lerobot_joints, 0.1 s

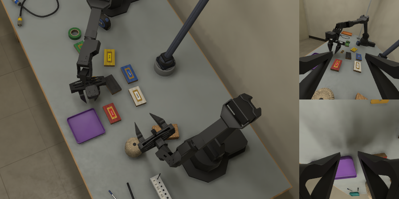R joints 53 43 62 12 56 -34, 393 33 35, 5 36 -93, -99 15 0, 35. L joints -3 -16 146 83 84 61, 277 282 209, 6 -98 -17, -98 -9 17, 66. Camera 692 787 1603, -30 -36 -88, -88 46 11
{"right_j1.pos": 53.1, "right_j2.pos": 43.3, "right_j3.pos": 62.1, "right_j4.pos": 12.1, "right_j5.pos": 56.5, "right_j6.pos": -33.6, "right_grip.pos": 53, "left_j1.pos": -3.4, "left_j2.pos": -16.3, "left_j3.pos": 145.7, "left_j4.pos": 82.8, "left_j5.pos": 83.9, "left_j6.pos": 60.6, "left_grip.pos": 100}

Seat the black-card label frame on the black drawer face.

{"right_j1.pos": 53.1, "right_j2.pos": 42.8, "right_j3.pos": 63.5, "right_j4.pos": 12.1, "right_j5.pos": 56.5, "right_j6.pos": -33.6, "right_grip.pos": 53, "left_j1.pos": -3.4, "left_j2.pos": -16.3, "left_j3.pos": 145.7, "left_j4.pos": 82.8, "left_j5.pos": 83.9, "left_j6.pos": 60.6, "left_grip.pos": 100}
